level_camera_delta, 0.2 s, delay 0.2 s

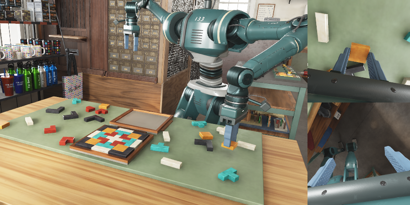R -121 126 1447, 0 100 0, -49 0 87, 110. L 266 344 757, -1 100 -1, -61 -1 -80, 39. Base. Camera 403, 2 29 96, 100 -5 0

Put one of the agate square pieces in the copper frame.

R500500500 L424477554500491499496 B500500500
